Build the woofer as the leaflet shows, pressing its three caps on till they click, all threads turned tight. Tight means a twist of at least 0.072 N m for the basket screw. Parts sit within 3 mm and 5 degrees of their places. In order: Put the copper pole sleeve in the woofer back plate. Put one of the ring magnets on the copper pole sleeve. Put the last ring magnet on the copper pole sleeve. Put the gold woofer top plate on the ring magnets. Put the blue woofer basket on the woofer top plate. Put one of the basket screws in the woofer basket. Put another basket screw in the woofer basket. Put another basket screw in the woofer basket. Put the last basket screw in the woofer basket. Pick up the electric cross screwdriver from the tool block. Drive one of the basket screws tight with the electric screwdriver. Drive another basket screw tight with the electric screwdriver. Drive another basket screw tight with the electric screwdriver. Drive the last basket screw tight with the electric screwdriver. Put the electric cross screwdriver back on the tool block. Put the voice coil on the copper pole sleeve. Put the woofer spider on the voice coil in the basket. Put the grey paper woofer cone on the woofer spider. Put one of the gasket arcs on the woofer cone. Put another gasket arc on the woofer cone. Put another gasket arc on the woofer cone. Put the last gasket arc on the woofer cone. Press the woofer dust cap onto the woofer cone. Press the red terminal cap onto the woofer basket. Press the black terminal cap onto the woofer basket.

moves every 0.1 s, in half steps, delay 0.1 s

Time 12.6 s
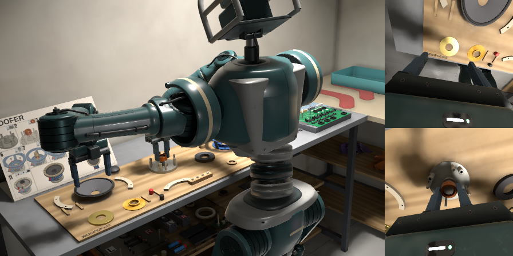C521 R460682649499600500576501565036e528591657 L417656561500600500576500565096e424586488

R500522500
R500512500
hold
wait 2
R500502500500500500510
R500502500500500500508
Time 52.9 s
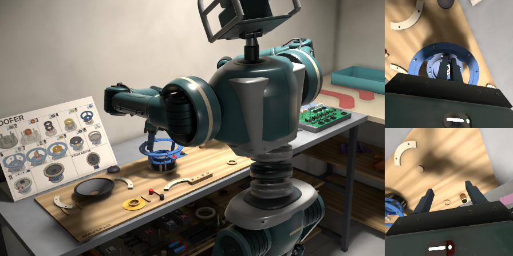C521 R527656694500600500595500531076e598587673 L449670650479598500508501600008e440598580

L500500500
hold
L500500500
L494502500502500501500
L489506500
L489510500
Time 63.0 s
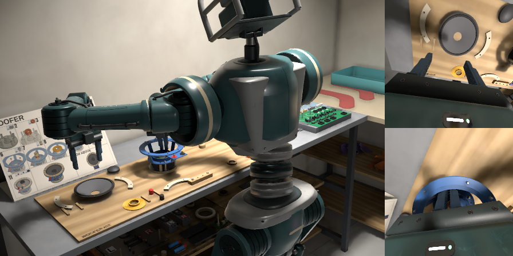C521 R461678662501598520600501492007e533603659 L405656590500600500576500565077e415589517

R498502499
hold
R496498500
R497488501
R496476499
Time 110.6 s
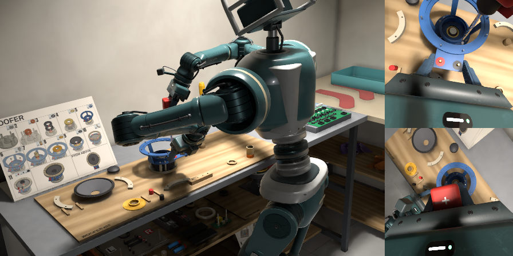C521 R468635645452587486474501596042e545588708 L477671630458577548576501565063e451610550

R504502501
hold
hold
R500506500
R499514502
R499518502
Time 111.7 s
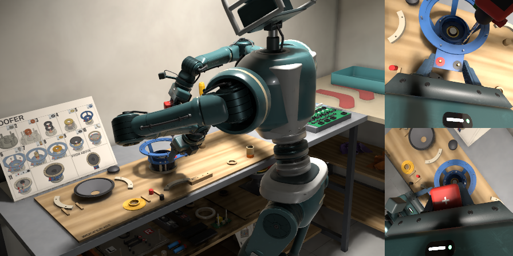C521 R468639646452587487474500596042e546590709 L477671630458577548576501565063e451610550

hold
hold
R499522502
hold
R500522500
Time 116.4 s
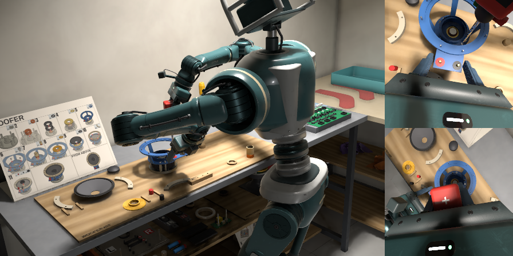C521 R468636646452587486473500596042e546590709 L477671630458577548576501565077e451610550

R502436501
R501440507
R503454520
R506468550499506497500
R507476578499510497500e546488519 L502500501
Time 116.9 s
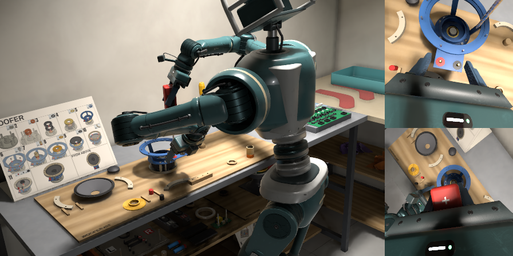C521 R469623648452587487473500596042e548583709 L477671630458577548576501565080e451610550

R510484603500518496500 L506492496
R513490617500526494500 L512480487
R514494620500532494500 L518466477
R514496622500536494500 L523456470498500499470
R513498624502536494500 L513456462496500499500
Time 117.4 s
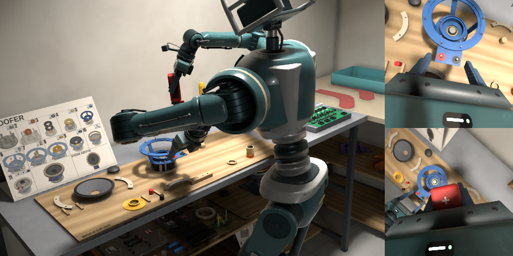C521 R472619680455589497496502600042e562582715 L480665626458577548576501565080e450609549

R513502624501536496500 L496464451493500495500
R512504621501536496500 L467472433483500484500
R513504619503536499500e525496503 L445482418469500475500
R512504621503536499500 L431488410464500471500
R513504624502536501500 L426494410463500468500
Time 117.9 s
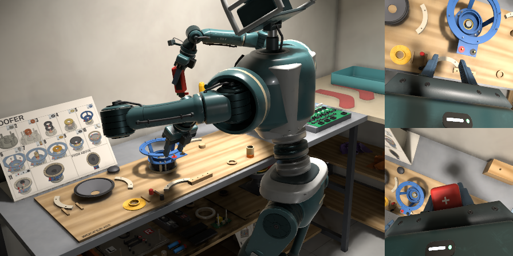C521 R475621714459591513530500595042e571583716 L473657609469589534576501565050e448597532

R513508624504536501500 L421496412462500465500
R512510621505536504500 L421496417463500468500
R513512624505536504500 L429498424469498475500
R512514621505536504500 L441500438476500480500
R513516619504534506500 L457500457486500488500
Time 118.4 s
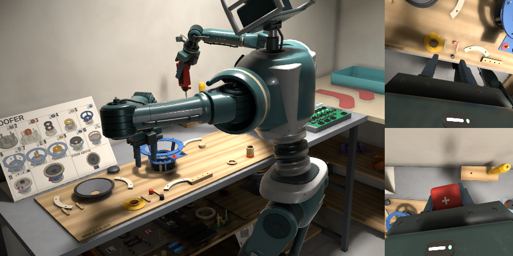C521 R478624748465589528560499580042e572585717 L453656586497600505576500565050e454589511

R510518614504530506500 L473502476
R510522605504522506500 L487502488497500501500
R507524585503512503500
R502522555 L500500500
R499518525502502501500
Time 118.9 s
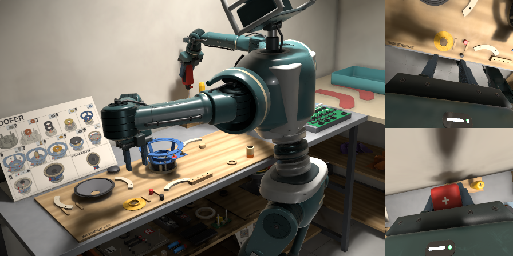C521 R481630776468587537576500565042e564588715 L448656582500600500576500565050e455589508

R499510508
hold
hold
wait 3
R497496497
hold
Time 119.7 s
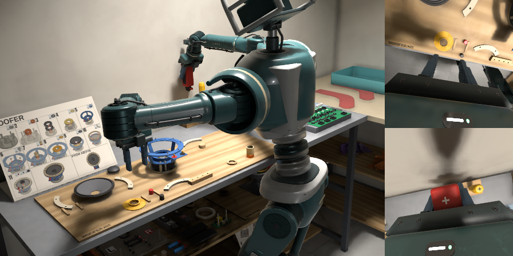C521 R481633778468587538576500565042e561589715 L448656582500600500576500565050e455589508

hold
hold
R503506499
R504516500499500502500
R504520500
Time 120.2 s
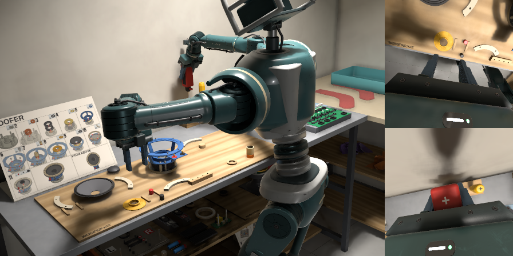C521 R481634777468587538576500565042e561589715 L448656582500600500576500565050e455589508

R501520498
R501522498
R500528500
R500538500
R498544499
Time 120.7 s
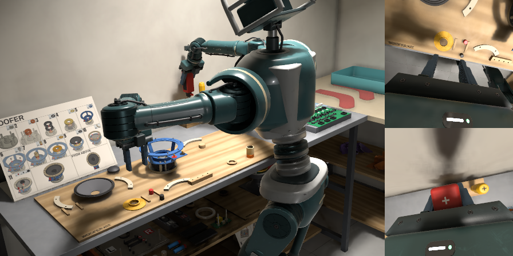C521 R481641778468587538576500565042e562592715 L448656582500600500576500565050e455589508

R499546497
R499540497
R499528497
R499516497
R498506499
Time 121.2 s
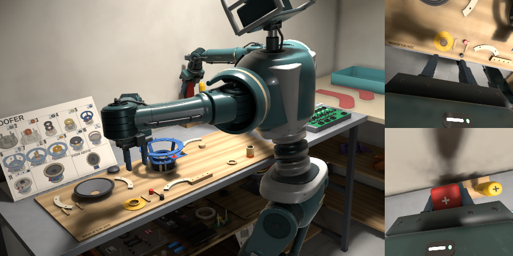C521 R481652778468587538576500565042e562597715 L448656582500600500576500565050e455589508

hold
hold
R499500497500500500528
hold
hold
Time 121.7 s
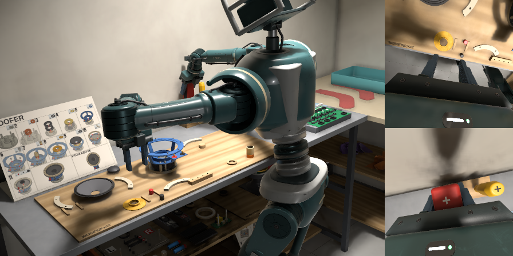C521 R481652777468587538576499565049e561597715 L448656582500600500576500565050e455589508

hold
hold
hold
R502498501
R506490496
R508478490
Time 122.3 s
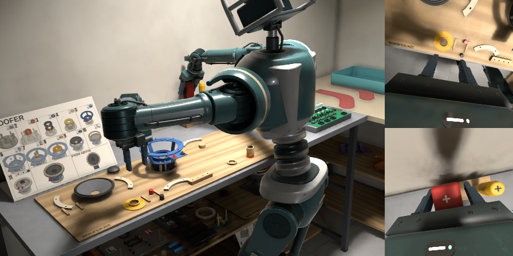C521 R481652777468587538576500565070e561597715 L448656582500600500576500565050e455589508

R516456481
R524438473
R527432470
R528436468500500500475e545468505
R528454462498498499500
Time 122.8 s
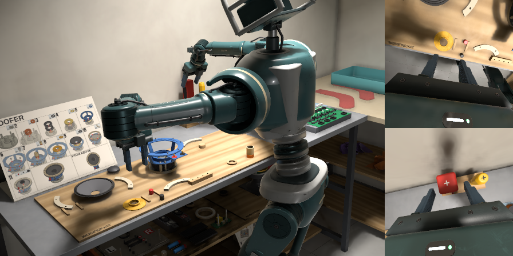C521 R486639772468587538576500565070e571592717 L448656582500600500576500565050e455589508

R530474452497498497500
R538496431493494491500
R548514412489490485500
R553526400486486481500
R555534395483484478500
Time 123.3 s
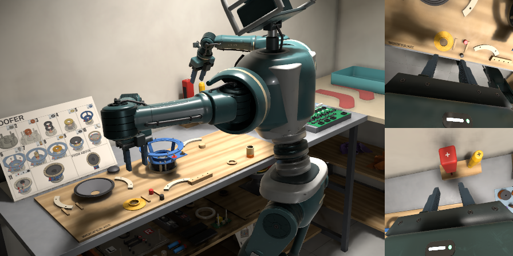C521 R494633758470589534574498568045e585588718 L448656582500600500576500565050e455589508

R555538395483484478500
R555542395483484478500
R555544395481484477500
R552544396480482479500
R552544396480482481500
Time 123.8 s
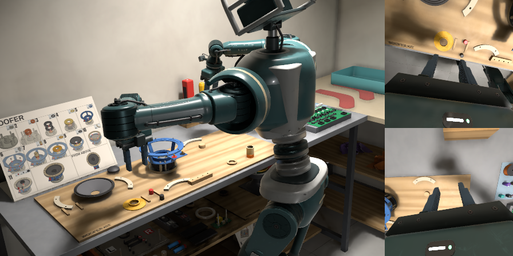C521 R511643727486598516561496579045e594590717 L448656582500600500576500565050e455589508

R551542400481484482500
R547540409484488485500
R539534425488492491500
R525524449493496495500
R514514469
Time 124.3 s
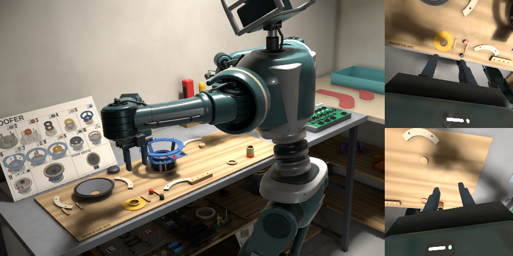C521 R524654702499600501550499586045e599593716 L448656582500600500576500565050e455589508

R506506485
hold
hold
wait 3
R499502502
hold
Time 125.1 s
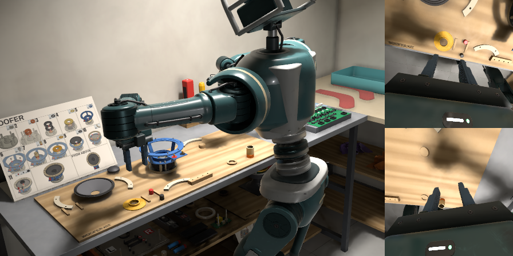C521 R526656698500600500550500587045e600593716 L448656582500600500576500565050e455589508

hold
hold
B500502497
B501507489
B503514477
B504521465
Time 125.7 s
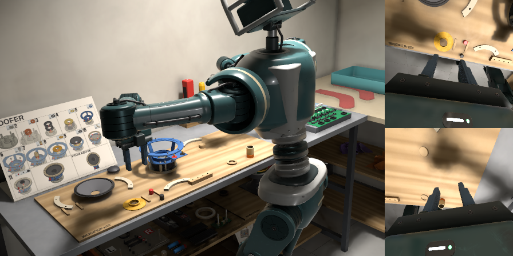C521 R527656698500600500551500586045e601593714 L448656582500600500577500564050e453589509

B505527456
B506530450
B507532446
B507532447
B506530449
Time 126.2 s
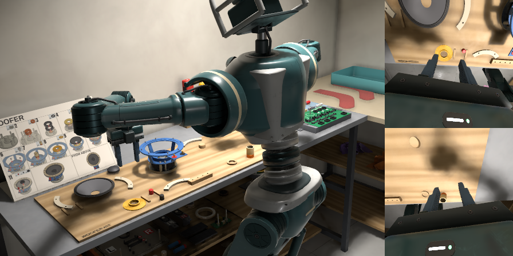C521 R536656692500600500565500576045e612593696 L439656591500600500587500550050e432589518

B505527455
R502500501 B504522464
L500500500 B503515475
B502508486
hold
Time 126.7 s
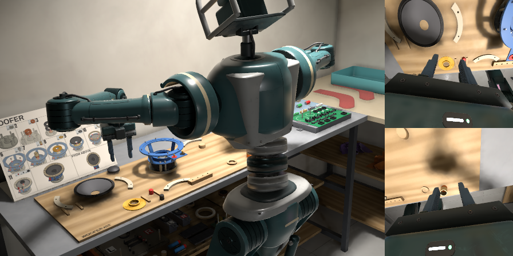C521 R544656685500600500576500565045e619593677 L432656600500600500593500536050e414589529

hold
hold
hold
hold
R501508492
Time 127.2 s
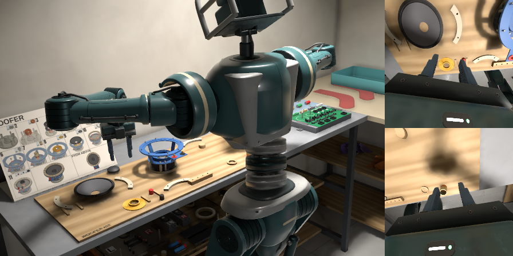C521 R544656685500600500576500565045e620593676 L432656601500600500594500535050e413589530

R502520479
R506538459
R507554445
R507560438
R507558438
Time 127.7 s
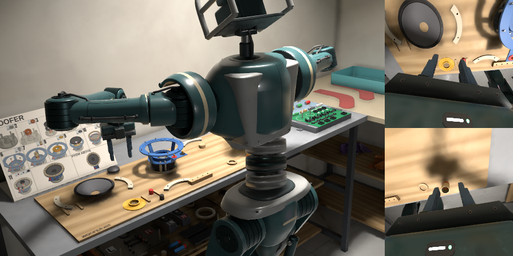C521 R546666675500600500576500565045e620595675 L432656601500600500594500535050e413589530

R505542455
R505526472
R503512488500498500500
hold
R500500500
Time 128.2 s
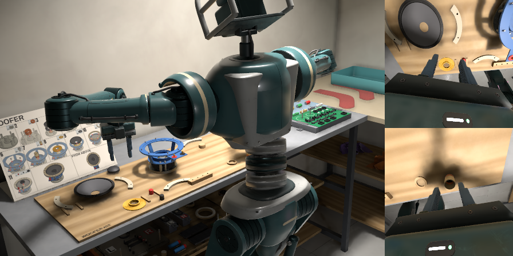C521 R547674666500600500576500565045e619598676 L431656601500600500594500535050e413589530

hold
R500502500
R502510501
R504522501
R503534503
R499540502499500502500
R500536500
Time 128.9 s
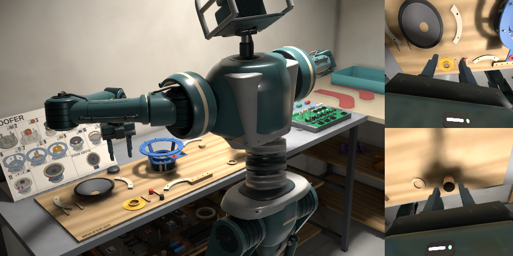C521 R547679666500600500576500565045e619599676 L432656601500600500594500535050e413589530

R500524500
R500512500
hold
hold
R500500500500500500460
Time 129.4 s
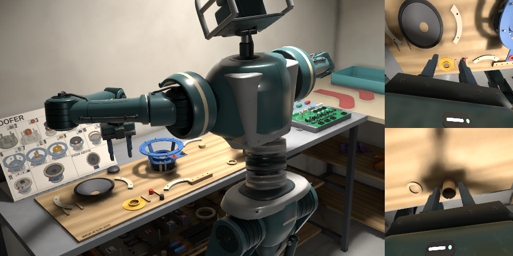C521 R547685666499600500576501565045e617601676 L431656601500600500594500535050e413589530

R500500500500500500460
R500500500500500500461
hold
hold
hold
